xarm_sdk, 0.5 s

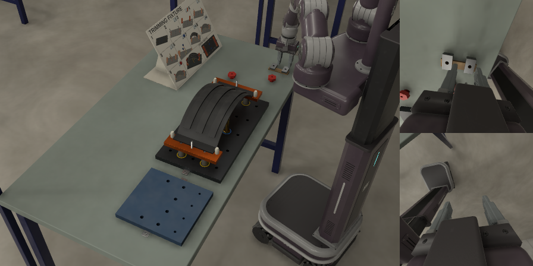R 76 -442 301, 0 -1 -100, 0 -100 1, 74. L 381 -176 49, 1 0 -100, -96 -26 -1, 42. Base. Camera -531 1424 1320, 48 -53 -69, -74 -67 0
right.set_servo_cartesian([76.0, -441.8, 301.2, 179.6, -0.1, -0.2])
right.set_gripper_position(667)
left.set_servo_cartesian([381.4, -176.2, 49.4, -179.7, -0.1, -74.8])
left.set_gripper_position(379)
base.move(0.0, 0.0, 0.0)

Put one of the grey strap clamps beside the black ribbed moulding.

right.set_servo_cartesian([75.9, -441.8, 301.2, 179.6, -0.1, -0.2])
left.set_servo_cartesian([372.4, -178.1, 19.3, -179.7, 0.0, -75.8])
base.move(0.0, 0.1, 0.0)
